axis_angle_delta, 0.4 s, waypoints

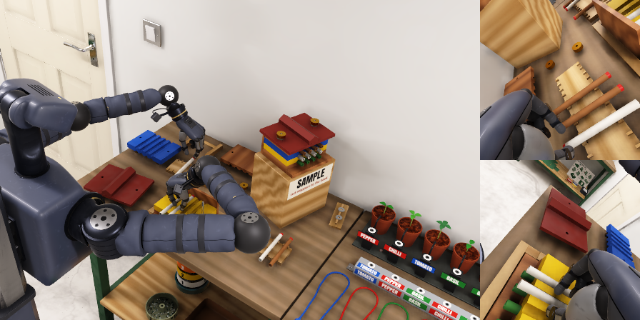R 413 -149 62, 1 0 -100, 8 100 0, 6, tips 15 31 125, 15 61 125, 6 43 74, -10 40 65, -22 39 58. L 658 -7 51, 0 0 -100, -12 99 0, 9, tips 16 -30 124, 15 -63 125, 6 -44 74, -10 -40 66, -22 -39 60. Base. Camera -501 -908 1153, 68 41 -61, 56 -83 7

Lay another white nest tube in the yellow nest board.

right position: -1.7 -4.2 2.4; rotation: 0.02 0.00 1.00 0.5; gripper: 0.7; thumb: 0.0 -0.1 0.0; index: -0.1 0.2 0.1; middle: 0.0 0.0 0.0; ring: 0.0 0.1 0.1; little: 0.1 0.0 0.1
left position: 0.0 0.0 0.0; gripper: 0.9; thumb: 0.0 0.0 0.0; index: 0.0 0.0 0.0; middle: 0.0 0.0 0.0; ring: 0.0 0.0 0.0; little: 0.0 0.0 0.0
base: 0.0 0.0 0.0
